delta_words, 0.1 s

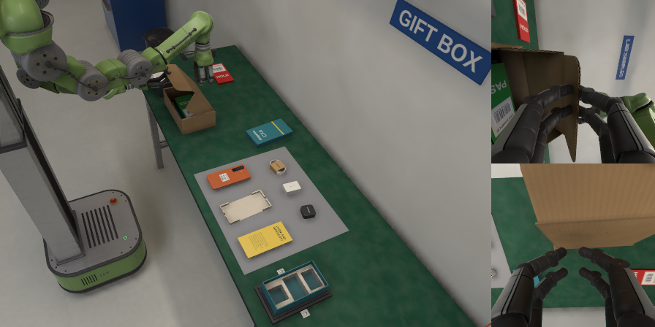R -126 918 1326, 0 100 0, -42 0 91, 17, tips 18 -17 147, 18 16 147, -18 17 146, -18 -17 147. L -283 908 1358, 89 -5 44, -4 -100 -2, 0, tips 18 7 146, 18 -6 144, -18 -6 145, -18 7 145. Base. Camera 1133, 4 73 68, 100 -5 0

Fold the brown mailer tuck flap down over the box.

R right 0 open 1i500500500m500500500r500500500 L left 6 down 19 near 3 tipaway 2 tipright 5t500474483i500533478m500535475r500465474 B500500500
